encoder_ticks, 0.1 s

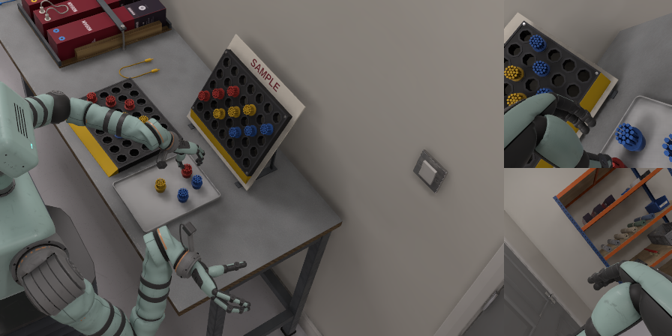R joints 23 17 5 144 82 123 -114, 387 -424 1233, 89 -45 -8, -46 -89 0, 81, tips 13 -10 103, 18 89 104, 3 90 105. L joints 47 39 -51 89 45 -67 66, 577 154 900, 12 0 -99, -98 18 -12, 37, tips 13 -14 105, 20 -64 105, 6 -64 106. Torso joints 319. Base. Camera -73 -952 2491, 40 49 -78, 85 -52 11
2311,2244,2106,3684,2978,3443,747,81,13,-10,103,18,89,104,3,90,105,2579,2496,1473,3060,2557,1281,2794,37,13,-14,105,20,-64,105,6,-64,106,319,0,0,2048

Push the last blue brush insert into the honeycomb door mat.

2311,2243,2106,3685,2977,3443,746,81,13,-10,103,18,89,104,3,90,105,2610,2459,1463,3006,2617,1260,2774,37,13,-14,105,20,-64,105,6,-64,106,319,0,0,2048
